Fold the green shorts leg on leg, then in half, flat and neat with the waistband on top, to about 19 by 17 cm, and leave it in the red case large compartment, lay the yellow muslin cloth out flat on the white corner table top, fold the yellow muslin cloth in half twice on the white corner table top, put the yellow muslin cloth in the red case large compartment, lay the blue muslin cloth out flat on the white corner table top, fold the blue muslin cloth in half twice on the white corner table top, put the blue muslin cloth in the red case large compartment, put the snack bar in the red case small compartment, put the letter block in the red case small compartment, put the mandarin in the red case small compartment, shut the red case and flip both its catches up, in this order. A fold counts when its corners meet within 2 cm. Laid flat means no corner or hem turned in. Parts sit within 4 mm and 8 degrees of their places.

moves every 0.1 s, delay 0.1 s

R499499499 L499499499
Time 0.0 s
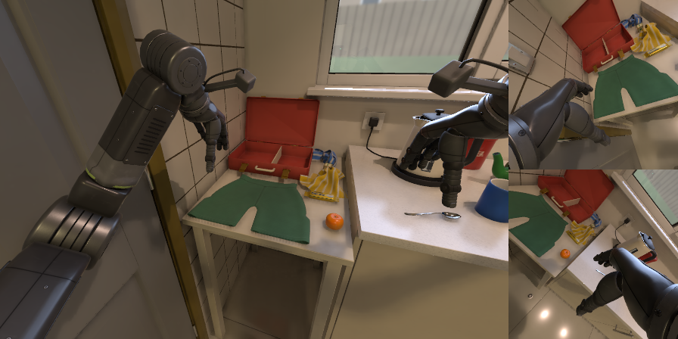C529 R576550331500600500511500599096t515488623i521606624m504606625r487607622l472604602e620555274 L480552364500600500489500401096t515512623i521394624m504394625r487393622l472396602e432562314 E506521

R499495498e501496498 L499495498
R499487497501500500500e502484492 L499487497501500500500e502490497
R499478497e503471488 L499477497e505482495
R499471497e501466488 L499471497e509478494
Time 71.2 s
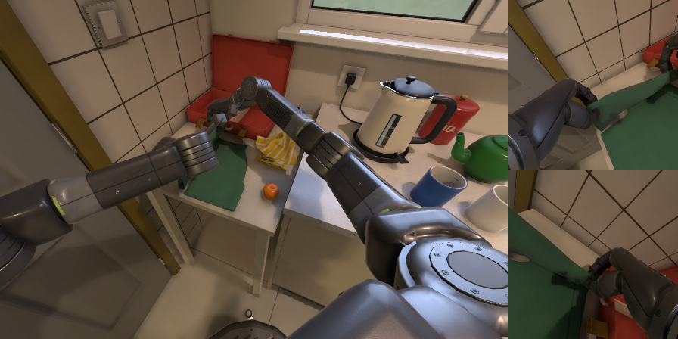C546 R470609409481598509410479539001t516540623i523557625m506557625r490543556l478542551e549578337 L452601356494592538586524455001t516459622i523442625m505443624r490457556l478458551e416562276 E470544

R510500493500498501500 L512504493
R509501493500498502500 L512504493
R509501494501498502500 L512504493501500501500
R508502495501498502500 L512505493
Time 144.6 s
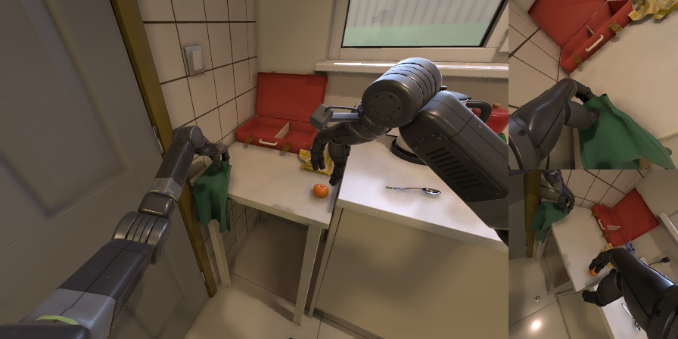C534 R538571346500600500476500597046t515517624i524577625m506578625r490540566l479539560e593565277 L464615419504599510457511410002t516459622i523442625m506443624r490457556l478458551e438593321 E521529

B534497500
B543496500
B549496501
B552495501
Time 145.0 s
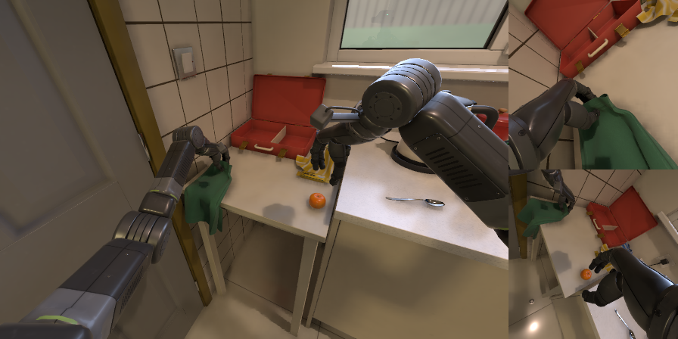C534 R546568351500600500475500597046t515517624i524577625m506578625r490540566l479539560e601561281 L472612422504599510458511410002t516459622i523442625m506443624r490457556l478458551e446588323 E521529

B553495500
B550496500
B544497500
L499498497500500499500 B536497501
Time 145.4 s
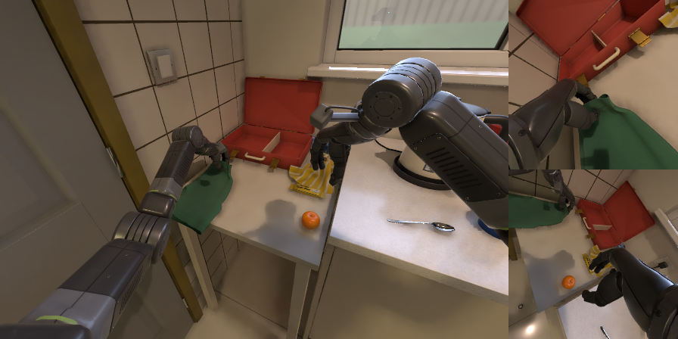C535 R540570350500600500477500597046t515517624i524577625m506578625r490540566l479539560e594563280 L467614424504599510456510411002t516459622i523442625m506443624r490457556l478458551e439590325 E521529

B526497501
B514499500
hold
hold
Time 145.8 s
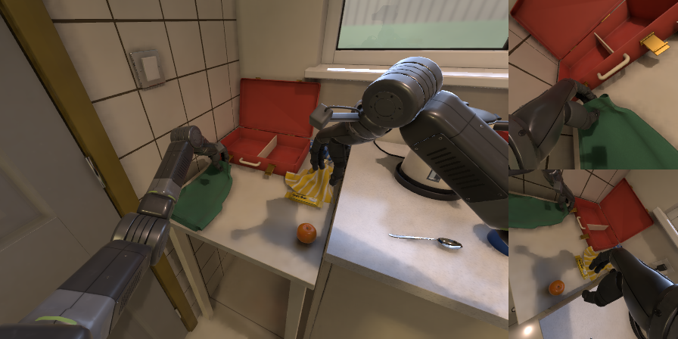C535 R537569344500600500477500597046t515517624i524577625m506578625r490540566l479539560e591562274 L463613417505599510457511410002t516459622i523442625m506443624r490457556l478458551e436590318 E521529

hold
hold
hold
hold
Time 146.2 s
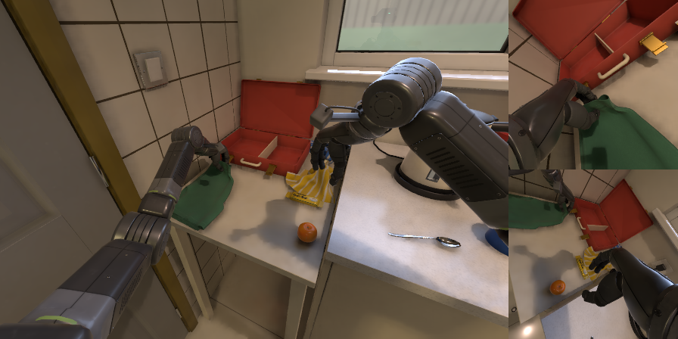C535 R536573345500600500477500597046t515517624i524577625m506578625r490540566l479539560e590566275 L463617418505599509457511411002t516459622i523442625m506443624r490457556l478458551e436593319 E521529

hold
hold
hold
hold
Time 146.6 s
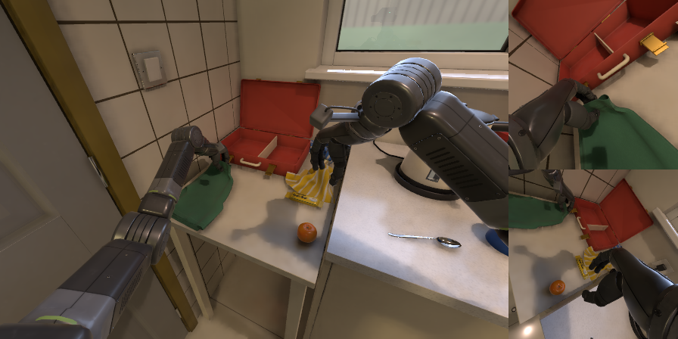C535 R536573344500600500477500597046t515517624i524577625m506578625r490540566l479539560e590566274 L462616417505599510457511410002t516459622i523442625m506443624r490457556l478458551e435593318 E521529

hold
R500499499 L500498498
L498498498 B500501498
R498499499500499500500 L496498497500499500500 B500501496
R496499499 L493498496 B500502494
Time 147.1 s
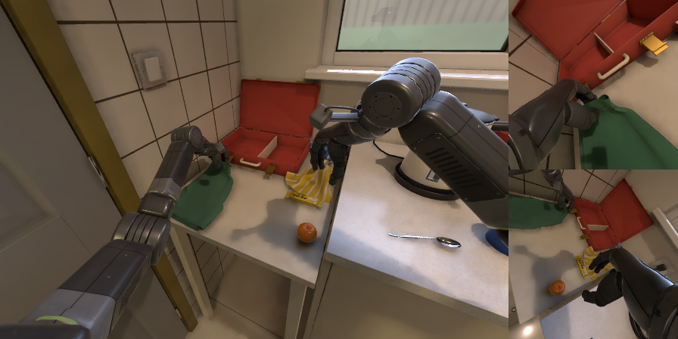C535 R536573344500600500477500597046t515517624i524577625m506578625r490540566l479539560e590566274 L462616417505599510456511411002t516459622i523442625m506443624r490457556l478458551e435594319 E521529

R495499499500498500500 L491499495500498500500 B500503493
R495498500500498500500 L489499495500498500500 B501503491
R493498501500497500500 L487499494500497500500 B501504489
R493499501500497500500 L486498493500497500500 B500505487
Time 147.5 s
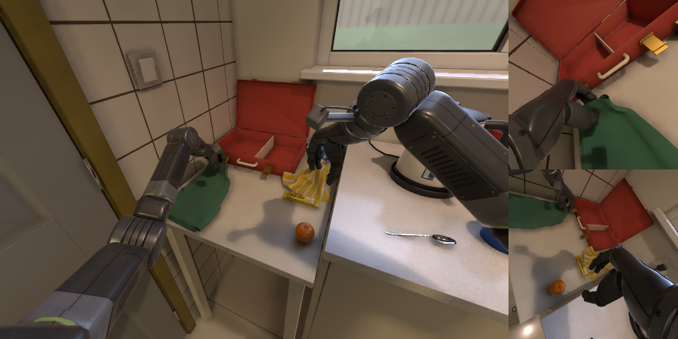C535 R534573344500600500475500597046t515517624i524577625m506578625r490540566l479539560e588565275 L459616416505599510458511410002t516459622i523442625m506443624r490457556l478458551e432596318 E521529

R491499500501497500500 L484498492500497500500 B500505485
R489498499501497500500 L481497491500497500500 B501505484
R489499500500496500500 L480498490500496500500 B501506482
R489500501500496501500 L480499489500496500500 B500507481
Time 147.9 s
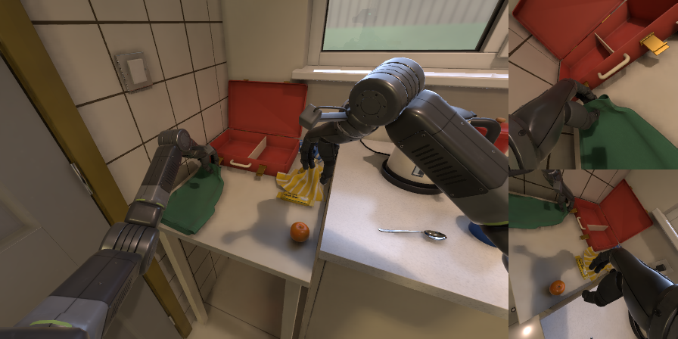C534 R532569346500600500471500596046t515517624i524577625m506578625r490540566l479539560e588562276 L454613414505599510463511408002t516459622i523442625m506443624r490457556l478458551e429595317 E521529

R488499501500496501500 L478499488500496500500 B500507480
R486498499500495500500 L477498487500496500500 B501507479
R486498500500495500500 L476498487500495500500 B501508478
R487499501500495500500 L476499487500495500500 B501508477
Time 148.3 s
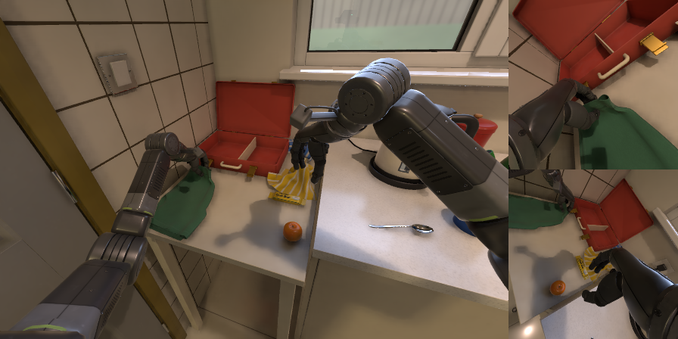C535 R532570346500600500465500594046t515517624i524577625m506578625r490540566l479539560e590562278 L451613410504599510468511406002t516459622i523442625m506443624r490457556l478458551e428599313 E521529

R485499500500495500500 L474498485500495500500 B501508476
R485499499501495500500 L474498484500495501500 B501508476
R485499498501495500500 L474498483499495501500 B501508476
R485499498500495500500 L475499483499495500500 B501508476
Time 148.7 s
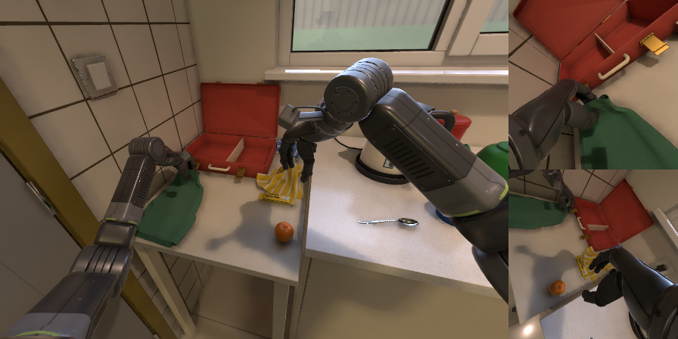C535 R526570347500600500458500591046t515517624i524577625m506578625r490540566l479539560e586562279 L440613405503599511475511404002t516459622i523442625m506443624r490457556l478458551e421602308 E521529

R485499499500495500500 L475498483500495500500 B501509475
R484499499500495500500 L476499482500495500500 B501509476
R484499498500495500500 L476498482500495500500 B501508476
R485499497500495501500 L477498482500495500500 B501508477
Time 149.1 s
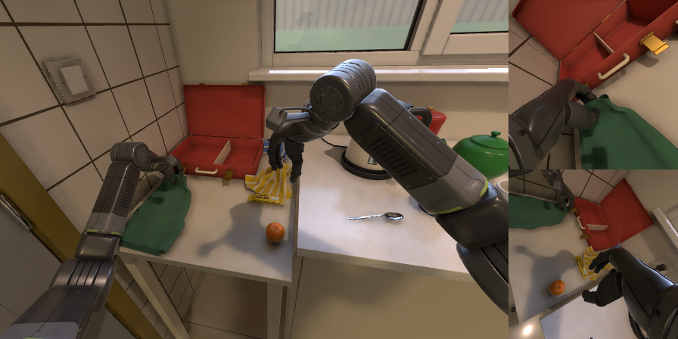C535 R512571347500600500451501587046t515517624i524577625m506578625r490540566l479539560e575562281 L422615397502599511483511402002t516459622i523442625m506443624r490457556l478458551e407606300 E521529

R487499497500495501500 L478498482500495500500 B501508477
R487499497500495500500 L479499482500495500500 B501508478
R487499497501495500500 L480499483499495500500 B500507479
R488499497501496500500 L481498483499496500500 B500507480
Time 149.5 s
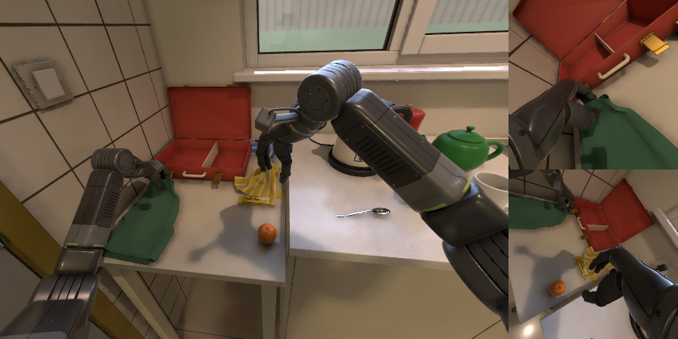C535 R510569347500600500445500584046t515517624i524577625m506578625r490540566l479539560e574560282 L416613391502599511489511401002t516459622i523442625m506443624r490457556l478458551e405606295 E521529

R489499496500496500500 L483498483500496500500 B501506482
R489498497500496500500 L484498485500496501500 B501506483
R491499498500497500500 L486499487500497501500 B500506484
R492498497500497500500 L487498487500497500500 B500505485
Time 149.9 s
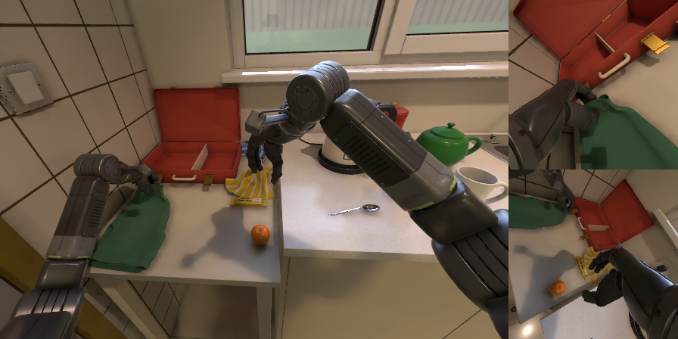C535 R505570346500600500441500581046t515517624i524577625m506578625r490540566l479539560e572560283 L409613385501599511495511401002t516459622i523442625m506443624r490457556l478458551e401608290 E521529

R491498496500497500500 L489498487500497500500 B501504487
R494498497 L491498489 B501504489
R496499498500498501500 L493498491500498500500 B500503491
R496499498 L494498493 B500502493
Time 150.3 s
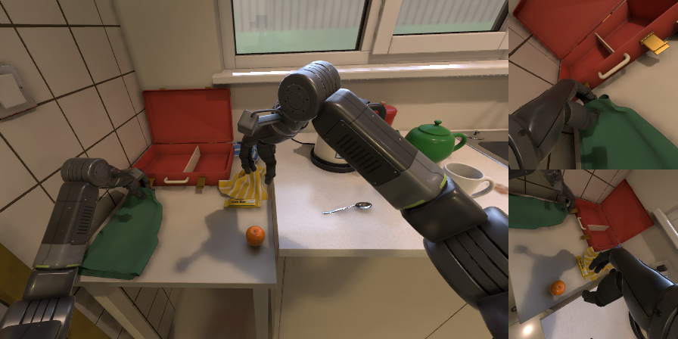C535 R500569345500600500437500578046t515517624i524577625m506578625r490540566l479539560e568560284 L402613379500599511499511401002t516459622i523442625m506443624r490457556l478458551e398608284 E521529

R497499497 L496498493500499500500 B500502494
R498499498 L498498496
L499499498 B500501498
R500499498
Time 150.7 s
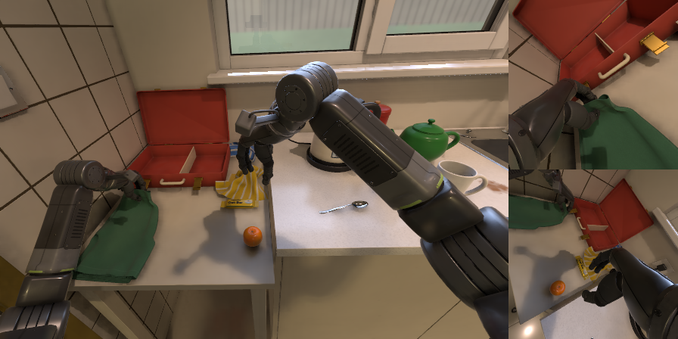C535 R497569345500600500435500576046t515517624i524577625m506578625r490540566l479539560e567560285 L399613376500599511502511401002t516459622i523442625m506443624r490457556l478458551e397609282 E521529

hold
hold
hold
hold
E514497
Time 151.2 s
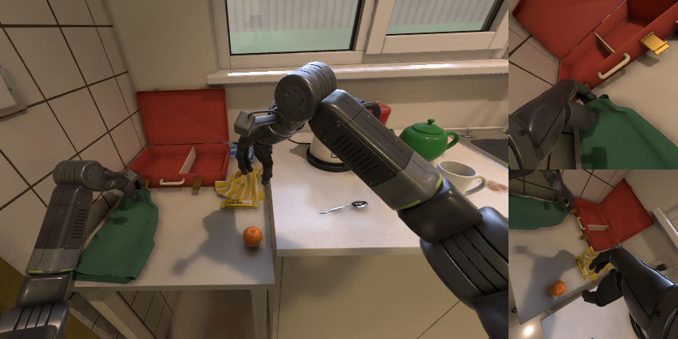C535 R499570345500600500435500576046t515517624i524577625m506578625r490540566l479539560e569561286 L400614376500599511502511401002t516459622i523442625m506443624r490457556l478458551e399610281 E521529

E539494
E566490
E579488
E569489
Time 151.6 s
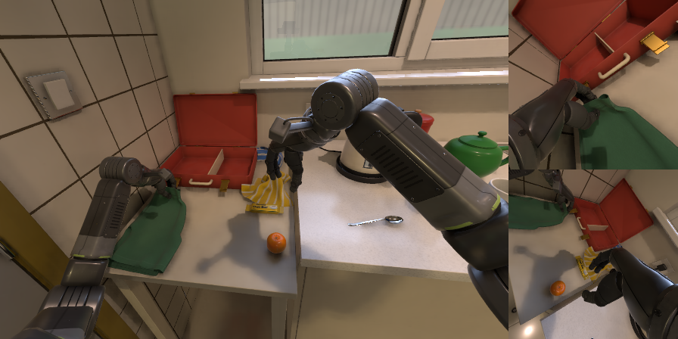C534 R515576346500600500447500585046t515517624i524577625m506578625r490540566l479539560e576566277 L422619392502599511487511401002t516459622i523442625m506443624r490457556l478458551e407615298 E534527

hold
hold
hold
hold
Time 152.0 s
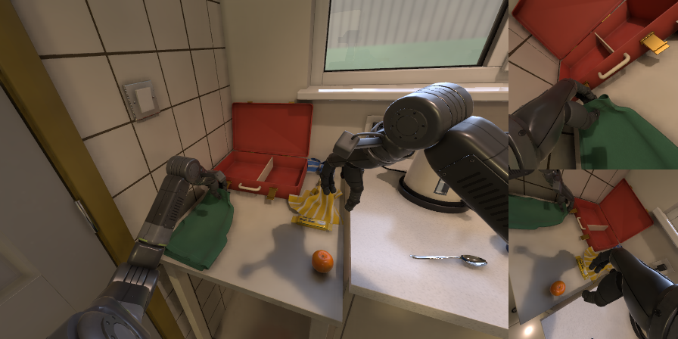C530 R540571338500600500467500595046t515517624i524577625m506578625r490540566l479539560e584561257 L460614403504599510466511407002t516459622i523442625m506443624r490457556l478458551e424610315 E542525

hold
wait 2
L500495499
L500491499
L500486499501500500500
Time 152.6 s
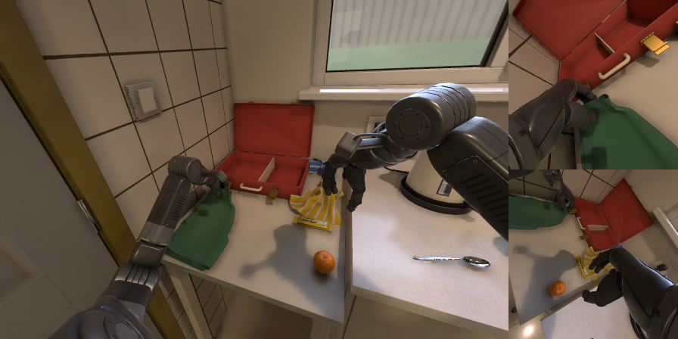C530 R541567335500600500468500595046t515517624i524577625m506578625r490540566l479539560e584557253 L462609401504599510465511407002t516459622i523442625m506443624r490457556l478458551e425606314 E542525

L500484499
L500482500502500500500
L501482501
L501482502501500499500
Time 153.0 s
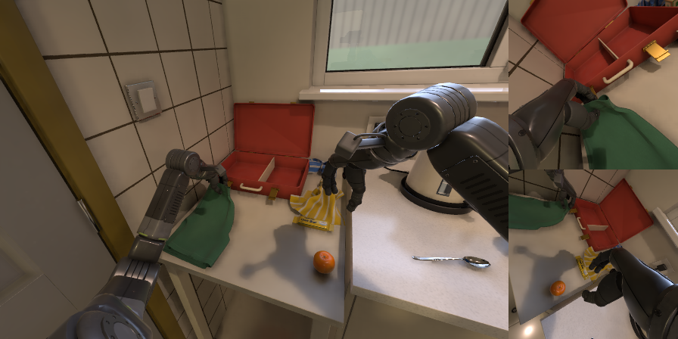C530 R541567335500600500468500595046t515517624i524577625m506578625r490540566l479539560e584557253 L462603401504599512465513407002t516459622i523442625m506443624r490457556l478458551e424603316 E542525

L501482502501500499500
L501483503502500499500
L502484504
L503485507502500499500
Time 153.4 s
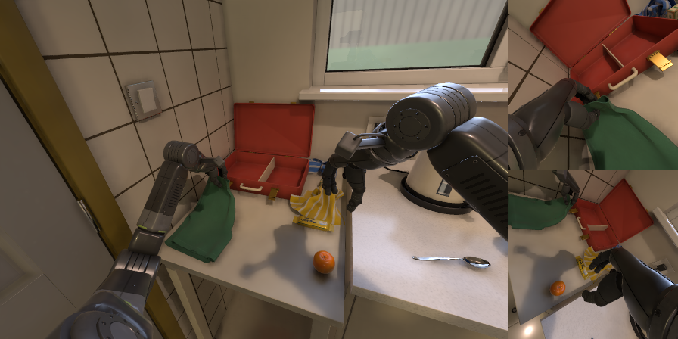C530 R541571338500600500468500595046t515517624i524577625m506578625r490540566l479539560e584561256 L462601406505599513465515407002t516459622i523442625m506443624r490457556l478458551e425604321 E542525

L503485509503500499500
L504486511
L505487512502500499500
L506488513503500499500
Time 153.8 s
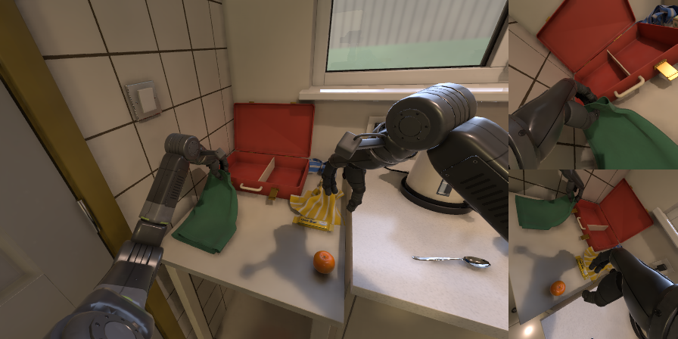C530 R541571338500600500468500595046t515517624i524577625m506578625r490540566l479539560e584561256 L464595412507598517465518408002t516459622i523442625m506443624r490457556l478458551e427600325 E542525

L506489513
L505492513503500499500
L505494513503500499500
L506497513504500499500
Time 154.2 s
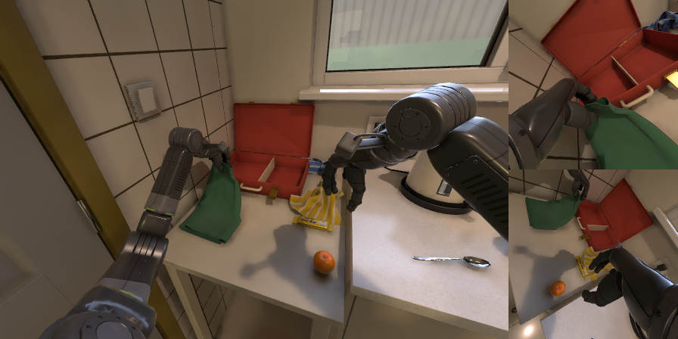C530 R541571338500600500468500595046t515517624i524577625m506578625r490540566l479539560e584561256 L466593417508598520465521409002t516459622i523442625m506443624r490457556l478458551e429598328 E542525

L506497513504500499500
L506497513504500498500
L505497513504500498500
L506497514504500499500
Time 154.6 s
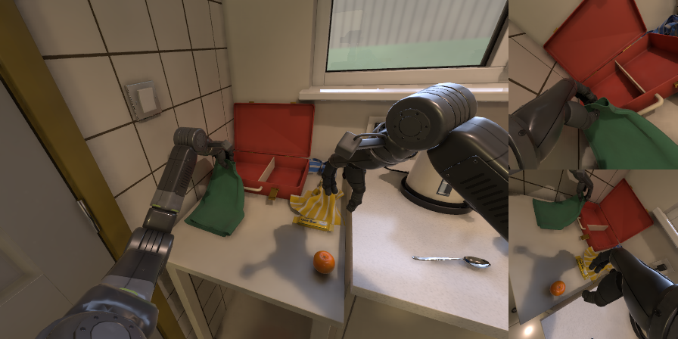C530 R541571338500600500468500595046t515517624i524577625m506578625r490540566l479539560e584561256 L468593423510597524466526410002t516459622i523442625m506443624r490457556l478458551e432597330 E542525

L506498514504500499500
L506497514505500498500
L506498514505500498500
L506498514504500499500
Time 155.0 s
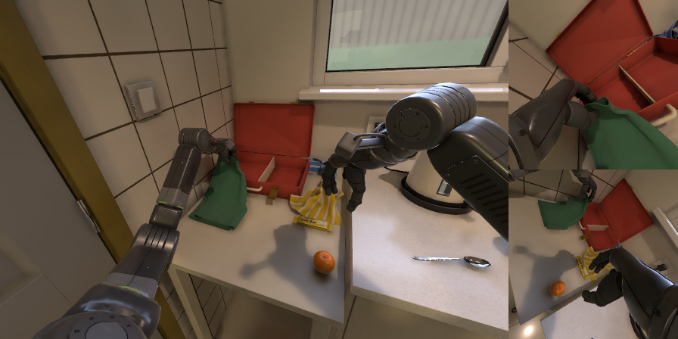C530 R541571337500600500468500595046t515517624i524577625m506578625r490540566l479539560e584561256 L470593430512595530466532411002t516459622i524442625m506443624r490457556l478458551e436596331 E542525

L506498514504500499500
L506498514504500498500
L506498514505500498500
L506498514505500499500
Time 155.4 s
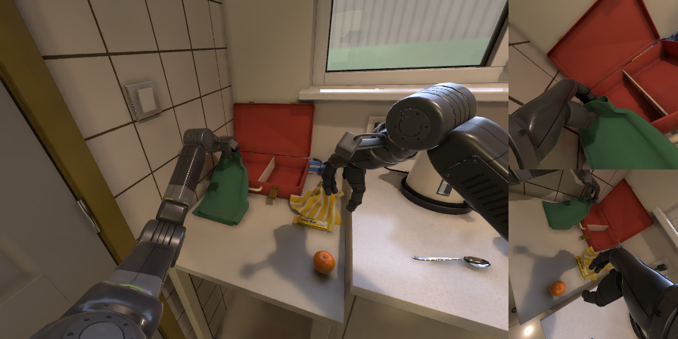C530 R541571337500600500468500595046t515517624i524577625m506578625r490540566l479539560e584561256 L473593436514593534467537413002t516459622i524442625m506443624r490457556l478458551e439594333 E542525

L506498513504500499500
L505498512504500498500
L505498511504500498500
L504498509503499499500
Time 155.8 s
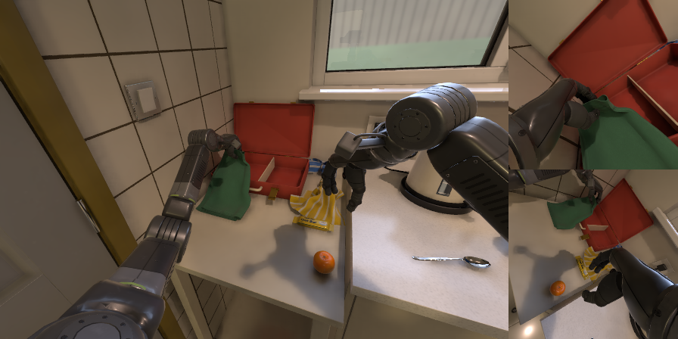C530 R541571337500600500468500595046t515517624i524577625m506578625r490540566l479539560e584561256 L475593442516591539467542415002t516459622i524442625m506443624r490457556l478458551e443593335 E542525

L503498506503499500500
L502498503502500500500
hold
hold
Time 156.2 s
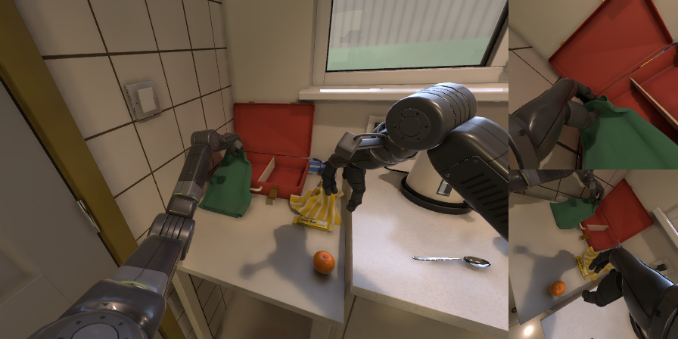C530 R541571337500600500468500595046t515517624i524577625m506578625r490540566l479539560e584561256 L476593444515590541468544416002t516459622i524442625m506443624r490457556l478458551e444592335 E542525

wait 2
L501498500501500499500
L503498502502500499500
L504498504504500498500
L505497506505500498500
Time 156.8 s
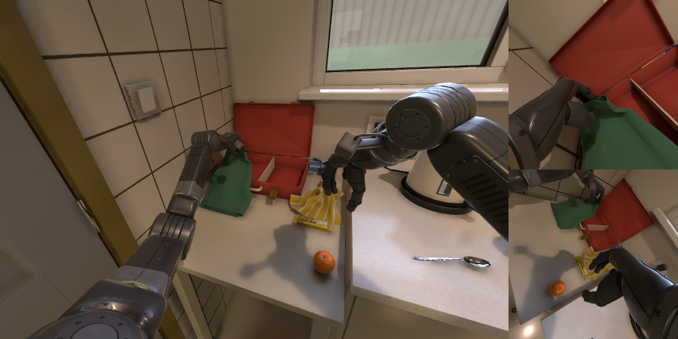C530 R541571337500600500468500595046t515517624i524577625m506578625r490540566l479539560e584561256 L477592446517589543468547417002t516459622i524442625m506443624r490457556l478458551e445592335 E542525

L506497507506500498500
L506496508506500498500
L506496508506500498500
L506495508506500497500
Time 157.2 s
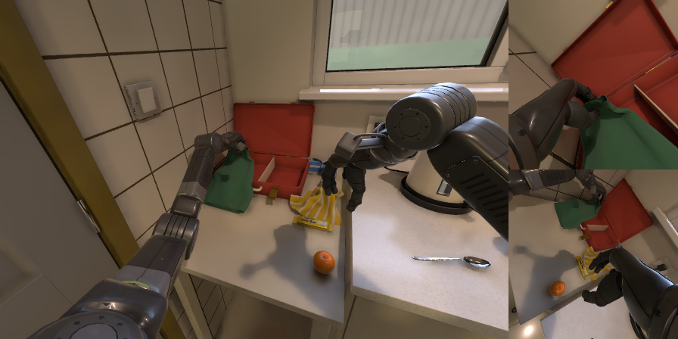C530 R541571337500600500468500595046t515517624i524577625m506578625r490540566l479539560e584561256 L479592450519584550470554421001t516459622i524442625m506443624r490457556l478458551e448592336 E542525

L506494508506500497500
L505494508506499498500
L505493507506499498500
L505492506506500498500
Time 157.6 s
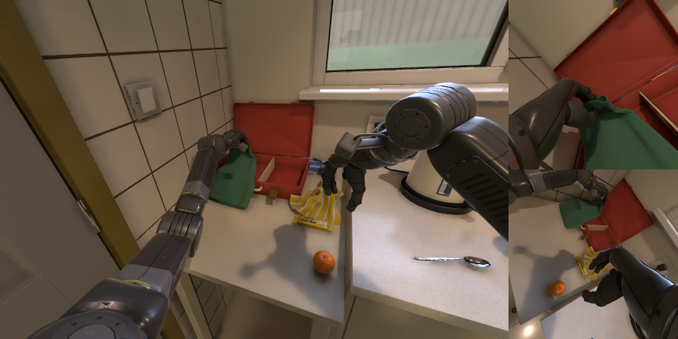C530 R541571337500600500468500595046t515517624i524577625m506578625r490540566l479539560e584561256 L481590454522580557472561425001t516459622i524442625m506443624r490457556l478458551e450591336 E542525

L504491506505500498500
L504492506505500499500
L503493504504500499500
L503493502503500499500
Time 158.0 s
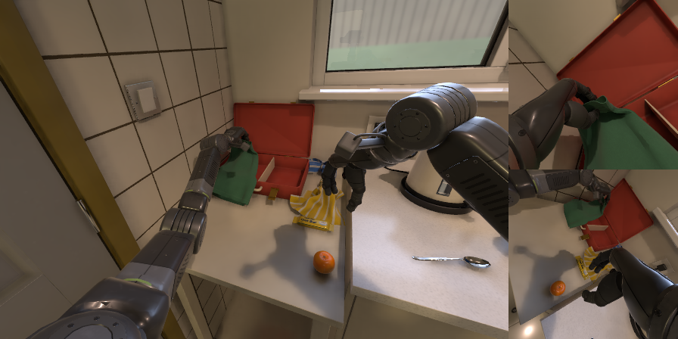C530 R541571337500600500468500595046t515517624i524577625m506578625r490540566l479539560e584561256 L483587457524575561473566430001t516459622i524442625m506443624r490457556l478458551e452589337 E542525

L501495500502500499500
hold
Li498509497
hold
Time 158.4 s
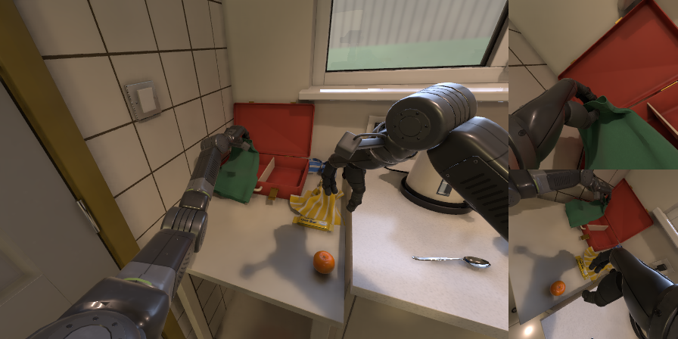C530 R541571337500600500468500595046t515517624i524577625m506578625r490540566l479539560e584561256 L483586458524574563474567431001t516459622i524442625m505443624r490457556l478458551e452589338 E542525

hold
Li499509497
hold
L501498497
Lm500508497
hold
Lt501486495
hold
Li498509497
L500496498m500508496
L500494499
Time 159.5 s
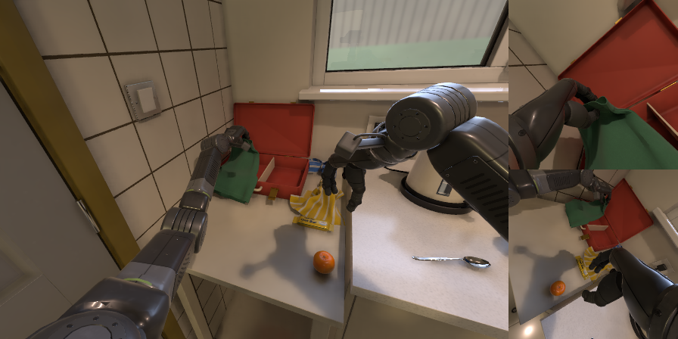C530 R541571337500600500468500595046t515517624i524577625m506578625r490540566l479539560e584561256 L483586457524574563474567431001t516459623i524442625m506443625r490457556l478458551e452589337 E542525

L499491499t501485494i498510496
L499489500501500500500
L499487500
L499486500501500500500
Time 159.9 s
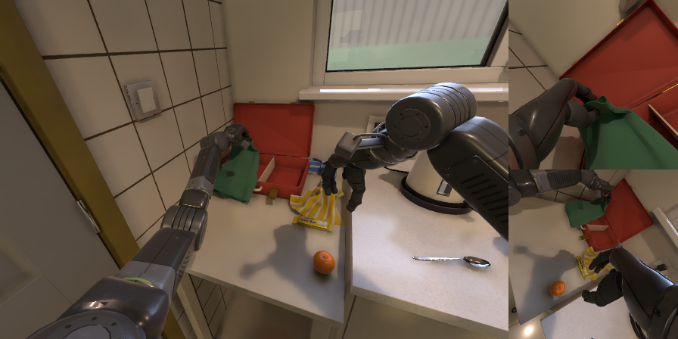C530 R541571337500600500468500595046t515517624i524577625m506578625r490540566l479539560e584561256 L483583458524574563474568431001t516459623i523442625m506443625r490457556l478458551e453587338 E542525

L498486500501500499500
L498485500502500499500
L499485499
L500484499502500500500
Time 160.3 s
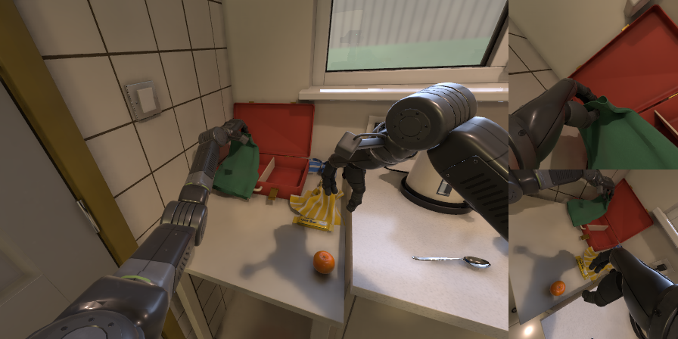C530 R541571337500600500468500595046t515517624i524577625m506578625r490540566l479539560e584561256 L483579459525573564474569432001t516459623i523442625m506443625r490457556l478458551e453585339 E542525

L500484499
L500485499
L500486498501500500500
L500485498
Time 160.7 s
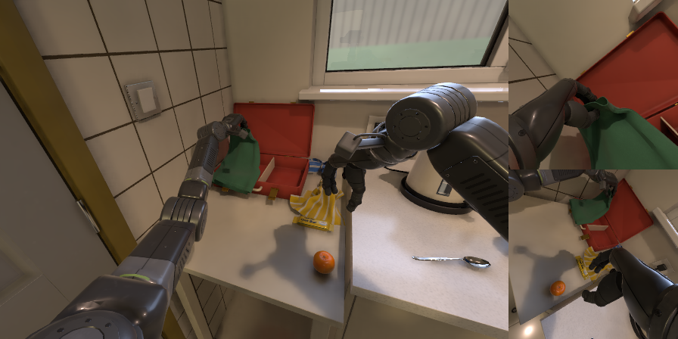C530 R541571337500600500468500595046t515517624i524577625m506578625r490540566l479539560e584561256 L483573459525572565474570433001t516459623i523442625m506443625r490457556l478458551e453582340 E542525

L500485498501500499500
L500484499502500499500
L500486498
L500487498
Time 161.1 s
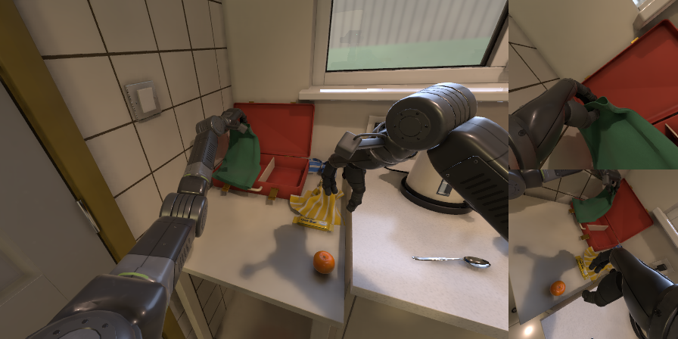C530 R541571337500600500468500595046t515517624i524577625m506578625r490540566l479539560e584561256 L483568460526570566475571434001t516459623i523442625m506443625r490457556l478458551e454579341 E542525

L500488498501500500500
L500490498
L500493498
L501495497
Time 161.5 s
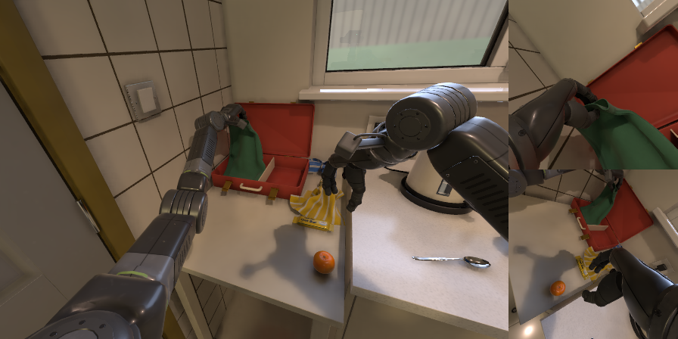C530 R541571337500600500468500595046t515517624i524577625m506578625r490540566l479539560e584561256 L482564460525570567475572435001t516459623i523442625m506443625r490457556l478458551e454578341 E542525

hold
hold
L500498498
hold
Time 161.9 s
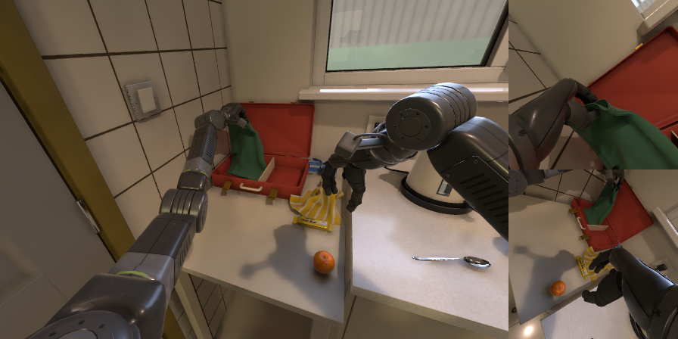C530 R541571337500600500468500595046t515517624i524577625m506578625r490540566l479539560e584561256 L483564460525570567475572435001t516459623i523442625m506443625r490457556l478458551e454578341 E542525

hold
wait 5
L500501498
L500503498
L499507497499500500500
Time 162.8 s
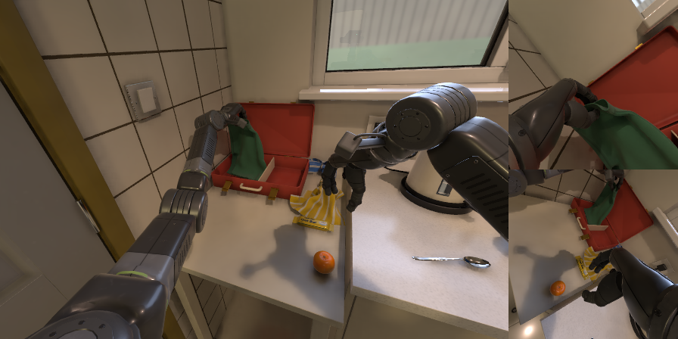C530 R541571337500600500468500595046t515517624i524577625m506578625r490540566l479539560e584561256 L482565460525570567475572435001t516459623i523442625m506443625r490457556l478458551e454578341 E542525

L499509497498500500500
L498511497498500501500
L499512497498500501500
L498512497498500501500
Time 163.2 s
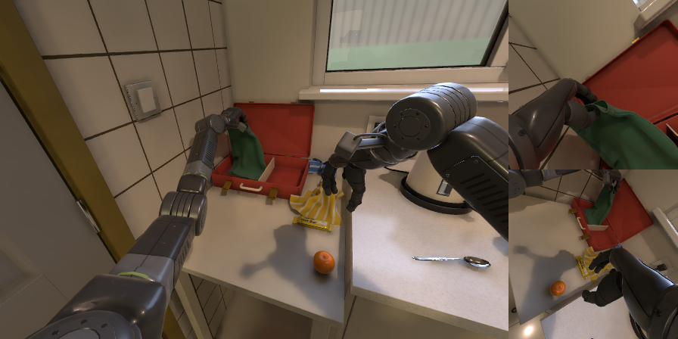C530 R541571337500600500468500595046t515517624i524577625m506578625r490540566l479539560e584561256 L482570459525572565474569433001t516459623i523442625m506443625r490457556l478458551e453580340 E542525

L498512497
L498512496498500501500
L499512496498500501500
L498511496498500501500
